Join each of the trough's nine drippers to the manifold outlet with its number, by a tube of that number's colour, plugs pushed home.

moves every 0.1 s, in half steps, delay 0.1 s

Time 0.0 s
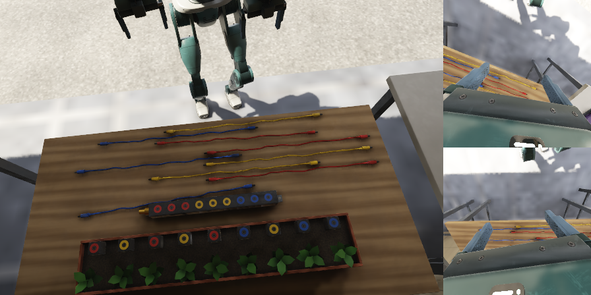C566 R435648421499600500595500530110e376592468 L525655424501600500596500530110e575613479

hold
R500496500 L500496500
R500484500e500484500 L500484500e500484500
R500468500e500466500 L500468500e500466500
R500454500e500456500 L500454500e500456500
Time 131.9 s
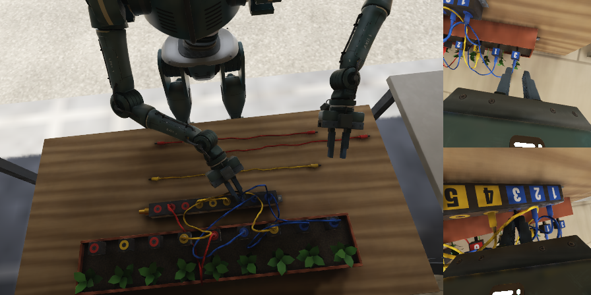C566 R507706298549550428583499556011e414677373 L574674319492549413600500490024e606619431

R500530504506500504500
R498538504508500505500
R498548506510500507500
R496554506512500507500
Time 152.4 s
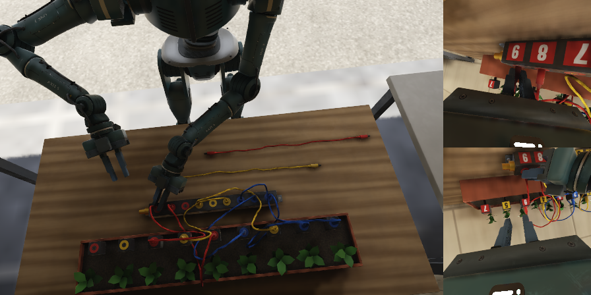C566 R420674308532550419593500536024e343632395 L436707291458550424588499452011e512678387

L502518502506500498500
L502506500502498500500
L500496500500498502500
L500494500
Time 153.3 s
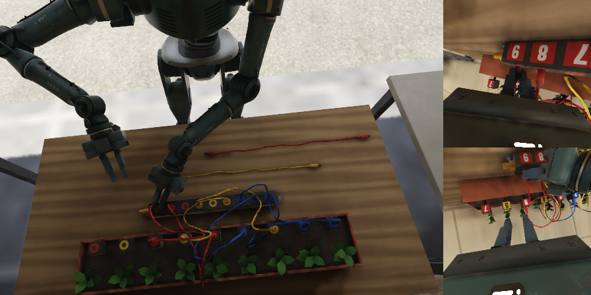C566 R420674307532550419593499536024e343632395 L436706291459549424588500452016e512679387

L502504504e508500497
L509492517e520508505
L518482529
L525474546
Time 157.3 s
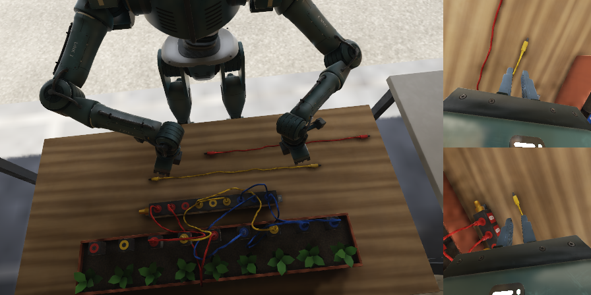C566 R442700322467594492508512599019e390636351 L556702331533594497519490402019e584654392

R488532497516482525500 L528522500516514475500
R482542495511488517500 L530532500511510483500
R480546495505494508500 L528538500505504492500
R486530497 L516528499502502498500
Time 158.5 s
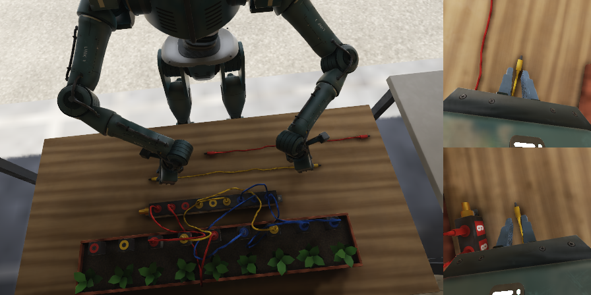C566 R435714321450586496492500600019e397641351 L568714330550587503506500400019e582655390

R482532501 L518530497
R490524499 L510524499
R496516500 L504518500498502500500
R498512500 L502512500
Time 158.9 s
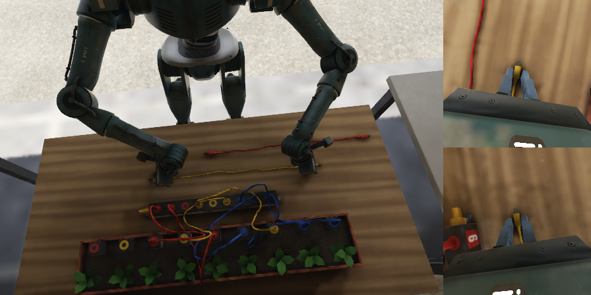C566 R431721321450586496492500600019e395643352 L572720329550587503505500400019e582656391

R498508500 L502508500500500500500
hold
hold
R500504500500500500481 L502506500502500500481
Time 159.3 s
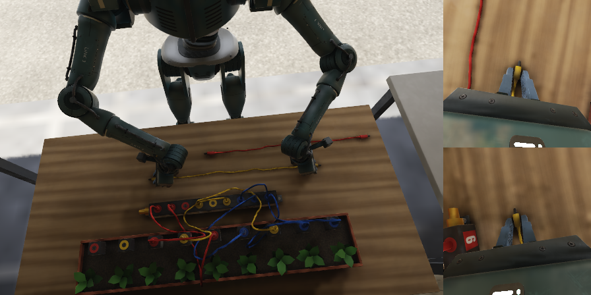C566 R430722321450587496492500600019e395644352 L572721329550587502504499400019e582656391

R500502500 L502502500
hold
hold
hold
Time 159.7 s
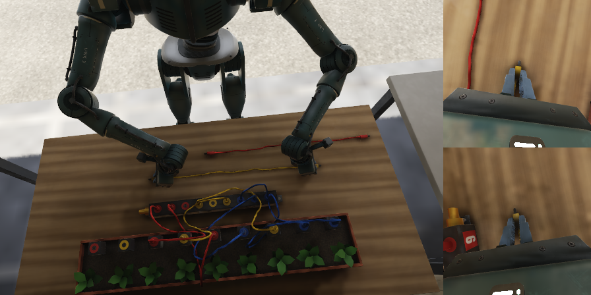C566 R431722321450587496491500600011e395644352 L573721329550587502504500400011e582656391

R500498498 L500498502500500500500
R502480498 L492480501
R506454496 L482458499
R507432492496504494500 L462440495496494506500
R503422486491510485500 L444434496491490513500
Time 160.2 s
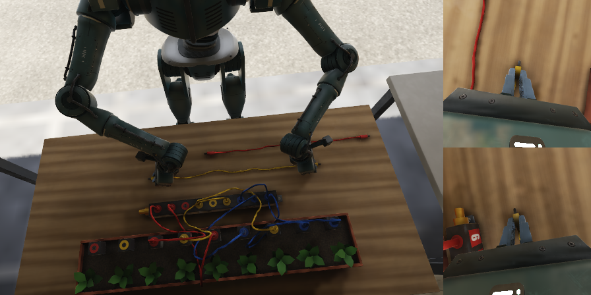C566 R431717321450587495491500600011e394642352 L571716329550587502504500400011e583655391

R499426482486516479500 L434442493487486519500
R496442480484520477500e453468509 L434456493482484523500
R494450475484520475500 L434468493482484525500
R492452473484520473500 L432472493482482527500
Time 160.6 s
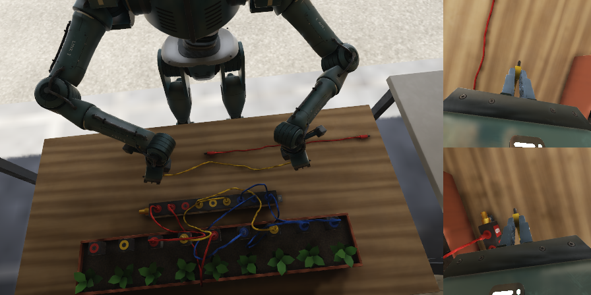C566 R431702317462592491503511599011e385634352 L557704328538592497514491401011e582654390

R488456471482520473500 L429474489482482527500
R486458467482520475500 L427478488482484525500
R487460465482520475500 L425482488482484525500
R487464465482520475500 L425484486482482525500
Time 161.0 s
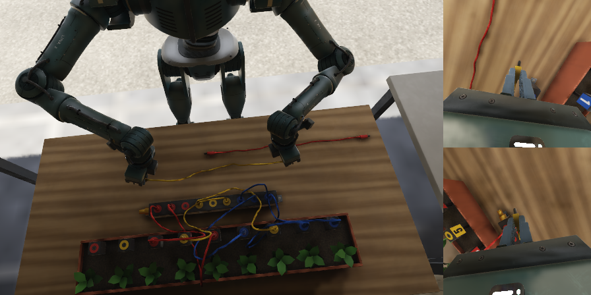C566 R429691311479596483521521595011e375631357 L542698326520597488530482406011e580657389

R487468465482520473500 L427486484482482525500
R485468463482520473500 L427490482480482527500
R485470463482520475500 L427492482480484527500
R487474463482518475500 L431494481480484525500
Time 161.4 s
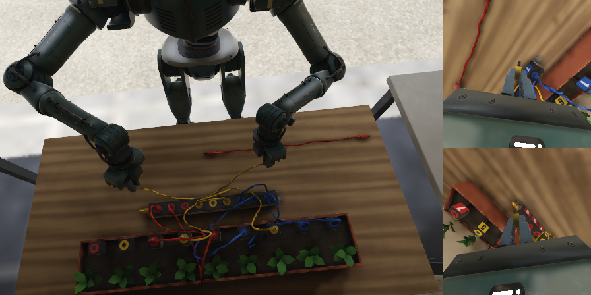C566 R426684303496596472541527587011e367629362 L525695323504597476546477414011e575662388

R489478461482520473500 L433494479482482525500
R487480461482520473500 L435496479482482525500
R489482459482520475500 L439498479480484525500
R489484459482520475500 L444500478480484527500
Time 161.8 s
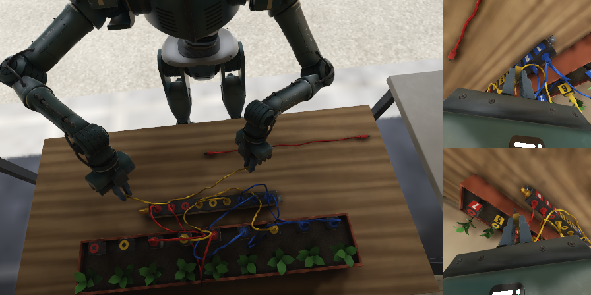C566 R423678294510591459559528576011e362630367 L511694318490592462561476425011e568668388

R493486461482520475500 L448500476482484527500
R493490463482520475500e487506515 L452502476482484525500
R495492463482518475500e489506513 L456504475480482525500
R495494464482520473500 L458504475480482525500
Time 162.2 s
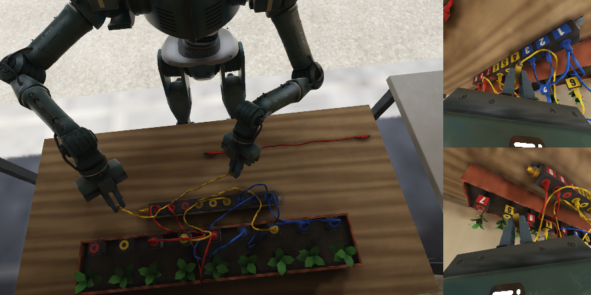C566 R421675286519581445575524562011e359632370 L499694313478582448574479436011e562674391

R497494464482520473500 L462504473482482525500
R499496464482520475500 L468506474482482525500
R501500466482520475500 L472506474480484525500
R503500466482520473500 L474506472480484525500
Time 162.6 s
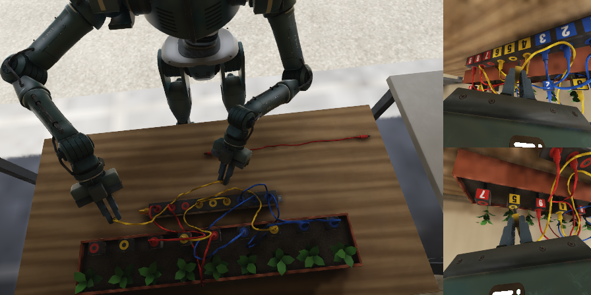C566 R420674277525569432587515547011e358635372 L490695307472569434586487450011e556680396

R503502466482520475500 L478506470480482525500
R503504464482518477500 L480508468482482525500
R509510461487512483500 L481512462487488517500
R509516457493508489500 L481518460493494510500
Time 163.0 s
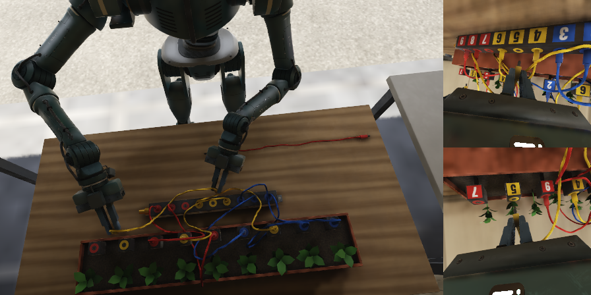C566 R421675270526554420595503532011e360642373 L485696301470553421593498463011e548685401

R508512471 L488512473
R503504490
L500498500
L500500500
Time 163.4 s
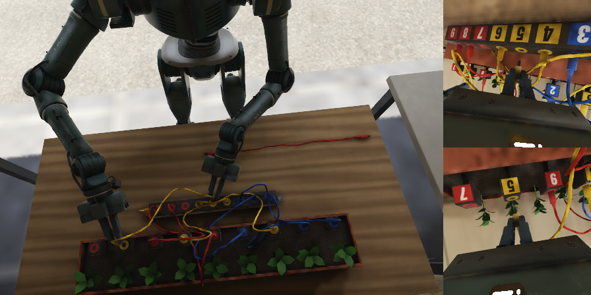C566 R423677264526550417596499529011e365646370 L482698295470550419594501466011e543686400

hold
hold
R500512498
R502524494
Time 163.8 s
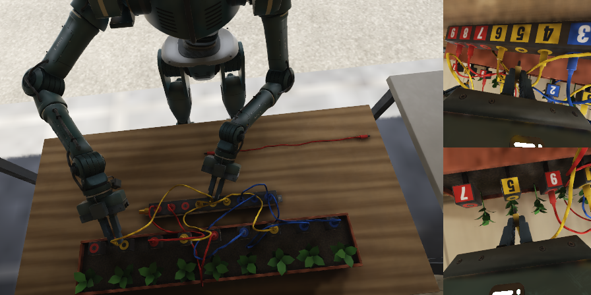C566 R423677264525550417596499529011e365646370 L482698295470550419594500465011e543686400

R502526496
R500518500
R500514500
R500512500
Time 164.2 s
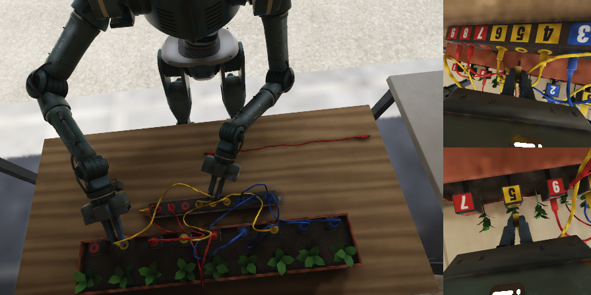C566 R423682263526550417596499529011e366648370 L482698295470550419594500465011e543686400

R500510500502500500500
R500510500
hold
hold
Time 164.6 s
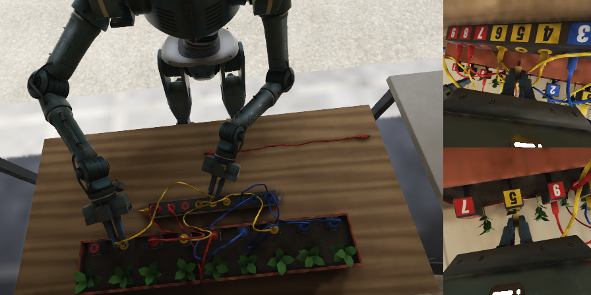C566 R423683263526550417596499529011e366648370 L482698295470550419594500465011e543686400

hold
R500520502504500502500
R500530502506500502500
R498540504510500503500
R498550504512500503500
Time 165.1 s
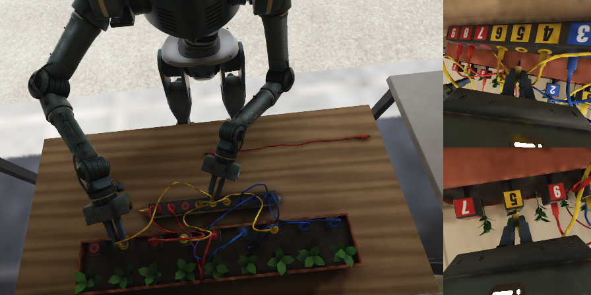C566 R423684263525550417596500529011e367649370 L483698295470550419594500465011e543686400

R498556506512500503500
R498562506514502503500
R498562506
R498562506
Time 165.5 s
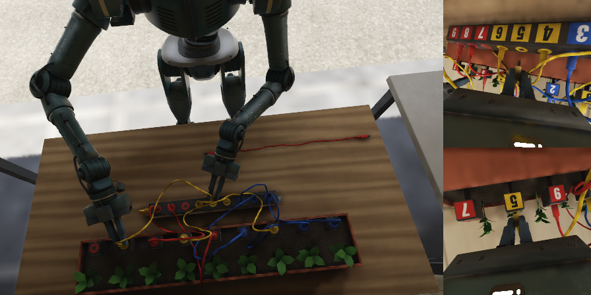C566 R423685263525550417596499529011e367649370 L483698296470549418594500465011e543686400

R498556506
R498546506512500503500
R500534504508500503500e500494496
R500518502506500502500e498494498
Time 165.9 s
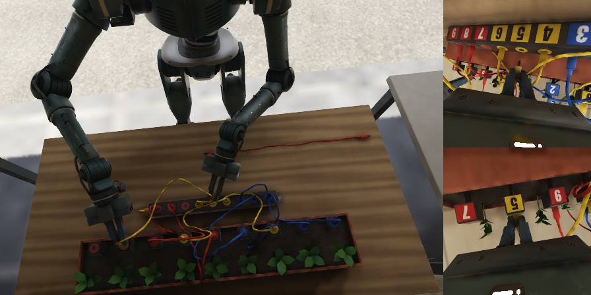C566 R423686263525550417596499529011e367650370 L483698296470549419594500465011e543686400

R500508500502500500500e498498500 Le506498496
R500498500500500500500e498498502
R500496500500500500500
hold
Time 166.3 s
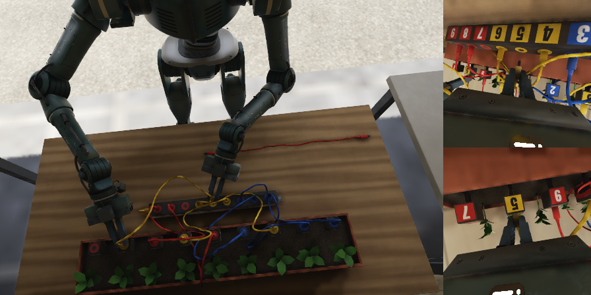C566 R423686263525550417596499529011e367649370 L483698295470550419594500465011e544686399

hold
hold
hold
hold
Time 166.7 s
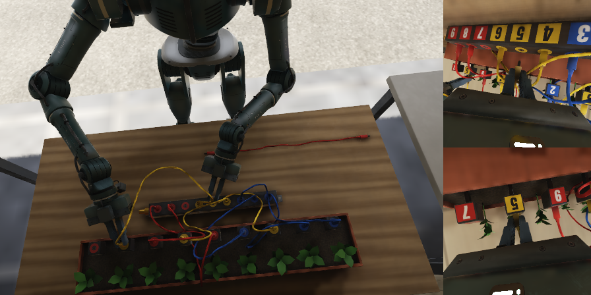C566 R423686263525550417596499529011e367649370 L483698295470550419594500465011e544685399

hold
hold
hold
hold
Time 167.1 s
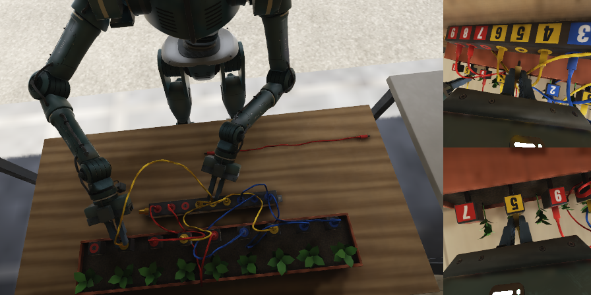C566 R423686263525550417596499529011e367649370 L482698295470550419594500465011e544685399

hold
R500498500498500500513
R500500500500500500500
hold
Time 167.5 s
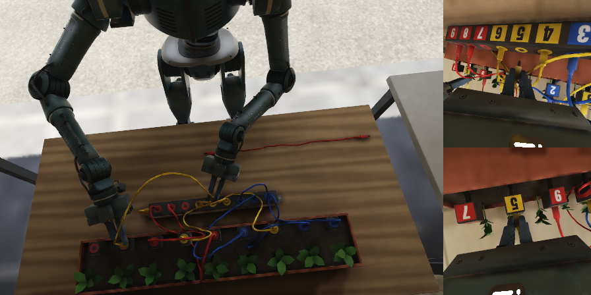C566 R423685263525550417596499529014e367649370 L482698295470550419594500465011e544685399

R498506506
R492496523
R485482545
R479474569
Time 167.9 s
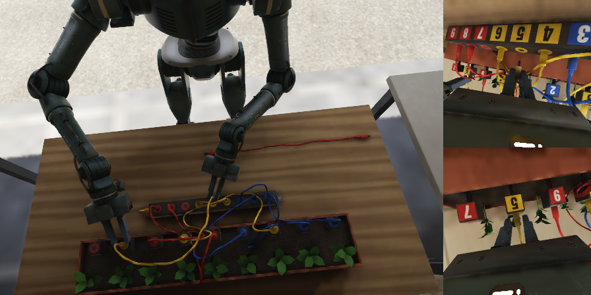C566 R422685265525550417596499529024e365649371 L482699295470550419594501465011e544685399

R473474586
R471476594
R471478596
R473480594
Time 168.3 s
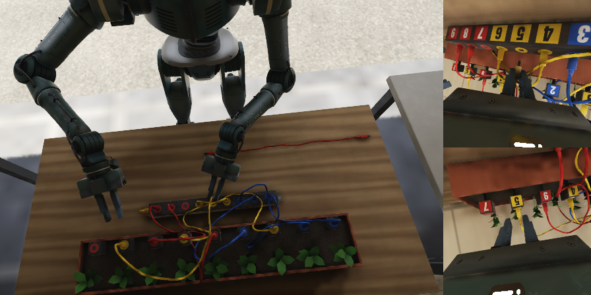C566 R417679283525550417596499529024e353645384 L482698295470550419594501465011e544685399

R473484590
R476488578
R481490561
R489496533
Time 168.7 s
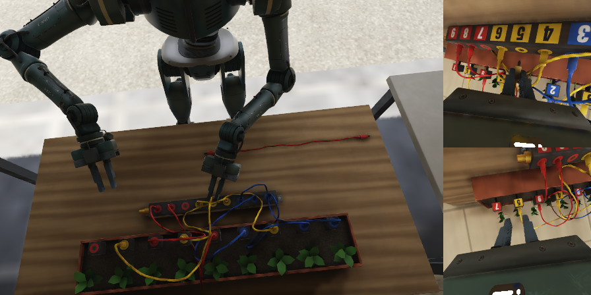C566 R411675302525550417596499529024e343636399 L482698295470550419594500465011e544685399

hold
R500502500
hold
hold
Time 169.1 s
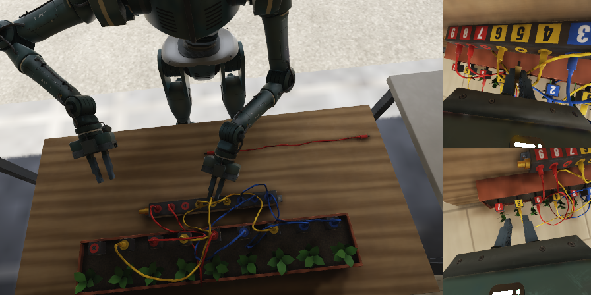C566 R410674306525550417596499529024e341633402 L482698295470550419594500465011e544685399

hold
hold
R498500500
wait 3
L498512500
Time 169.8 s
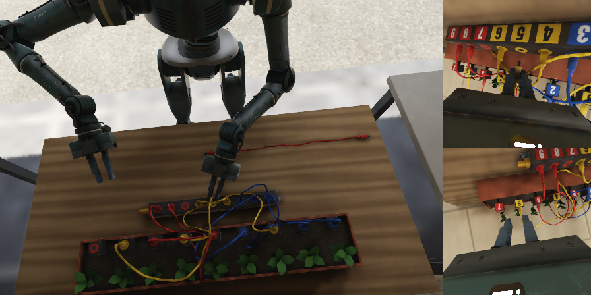C566 R409674306525550417596499529024e341633402 L482698295470550419594500465011e544685399

L498524498
L498526498
L498518500
L500514500
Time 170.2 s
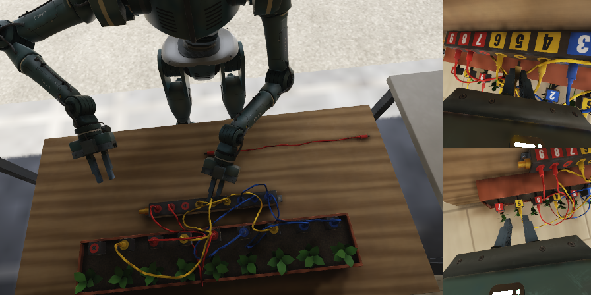C566 R409674306525550417596499529024e341633402 L482703295470550419594501465011e543686400

L500512500
L500510500
L500508500
L500508500502500498500
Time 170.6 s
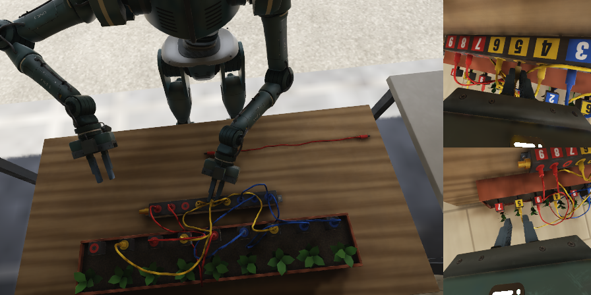C566 R409674306525550417596499529024e341633402 L482705295470549418594500465011e543686401

hold
hold
L500518502504500500500
L502530502506500498500
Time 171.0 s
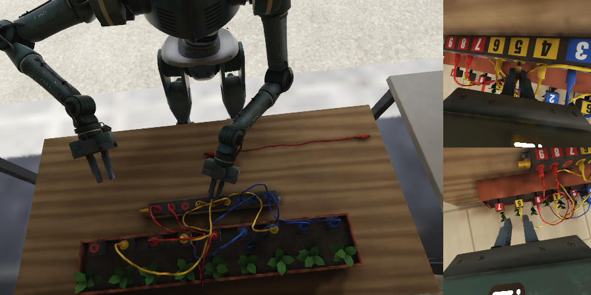C566 R409674306525550417596499529024e341633402 L482705295470550419594500465011e543686400

L502540504508500497500
L502548506512500497500
L504556506514500497500
L504562506514500495500
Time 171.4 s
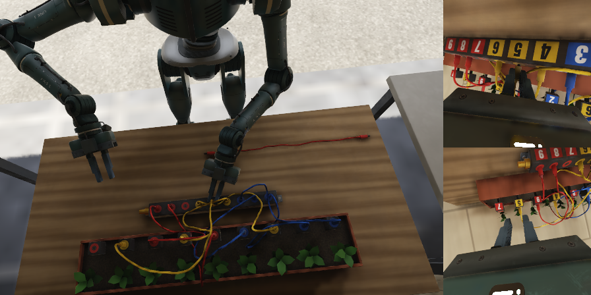C566 R409674307525550417596499529024e341633402 L482706295470549418594500465011e542686401

L503564508
hold
L503552508
L504548506
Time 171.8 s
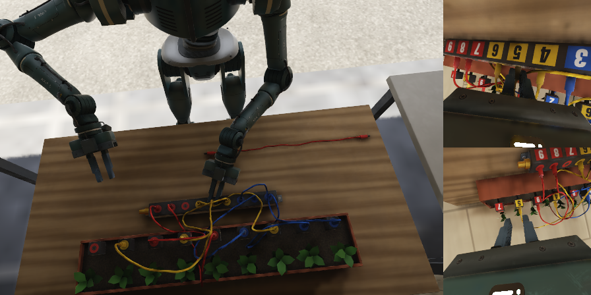C566 R409674307525550417596499529024e341633402 L482707295470549418594500465011e542687401

L502534504512500497500
L502518502506500498500
L500506502502500500500
L500496500500500502500
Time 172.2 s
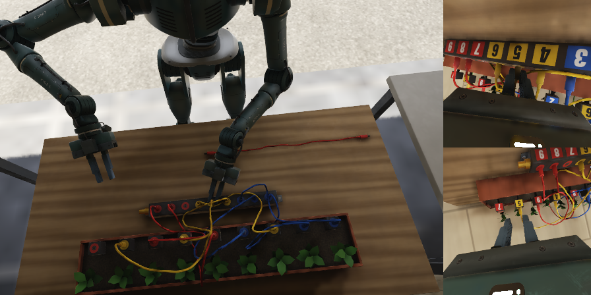C566 R409675306525550417596499529024e341633402 L482707295470549418594500465011e542687401

L500494500
R500500500
hold
hold
L500498500500500500513
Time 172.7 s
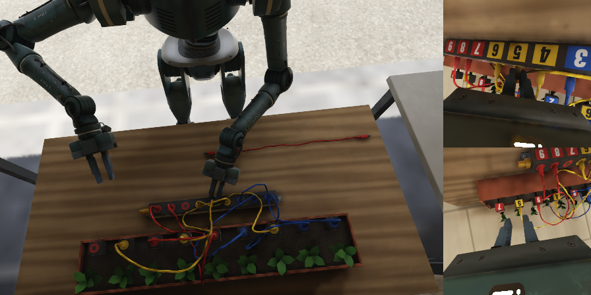C566 R409674306525550417596499529024e341633402 L482707295469550419594500465011e543687401

L500500500
hold
L502504504
L507494515
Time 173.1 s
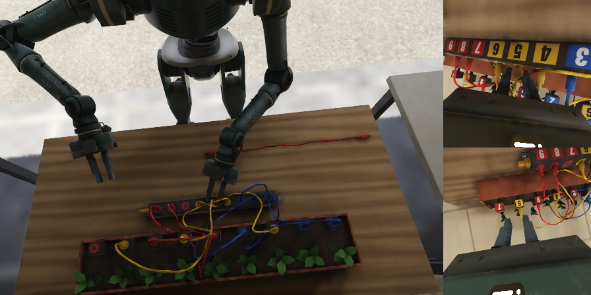C566 R409674306525550417596499529024e341633402 L482707295469549419594500465024e542687401

L512484529
L517476543
L520468552
L518470548
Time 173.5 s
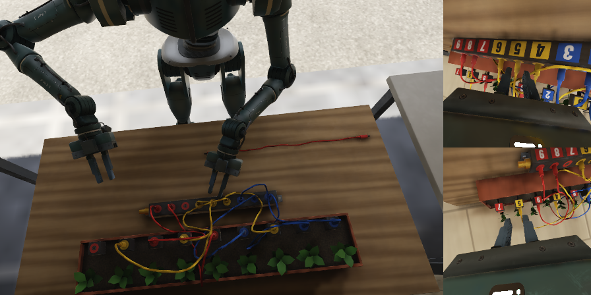C566 R409675306525550417596499529024e341633402 L485703302469550419594500465024e546687405

L513478535e525500520
L507488519
hold
hold
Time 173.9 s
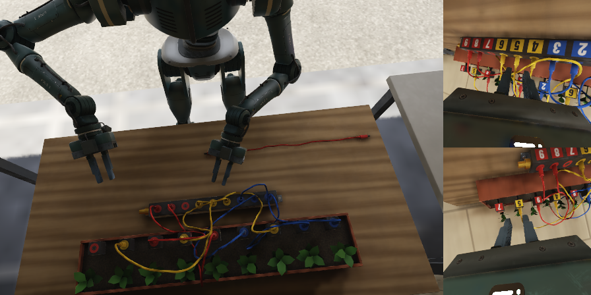C566 R409675306525550417596499529024e341633402 L487698309469550419594500465024e551688411

hold
R500490520500500500495 L513488519500500500495
R505480542 L531476540
R522478556502498504500 L558474557502502496500
R540484555505494508500 L576476558507506492500
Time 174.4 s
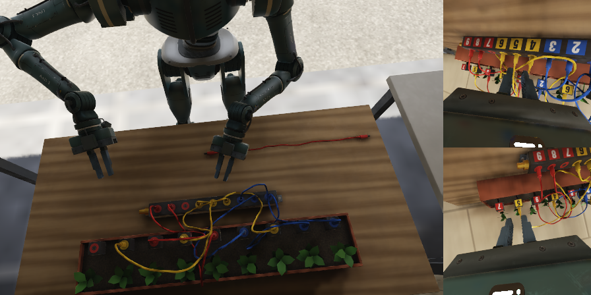C566 R410672311525550417596499529019e340630404 L491696313470550419594500465019e555687414

R555492548511488517500 L586482553513510485500
R561500541516482523500e517524459 L589490547516516477500
R569506539520480526500 L595494543518518473500
R575510538520478528500 L599496542520518473500
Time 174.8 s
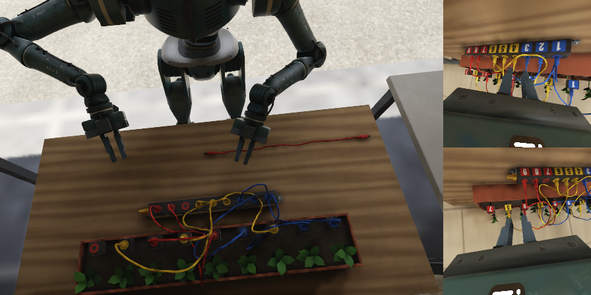C566 R420670322526559424593508537019e341632401 L508692325470559425590493458019e575677420

R580514536518478527500 L603498540520518473500
R582516532518480527500 L605500538520516473500
R582520530518480527500 L606502534520516475500
R586522529520480528500e593534405 L608504534520518475500
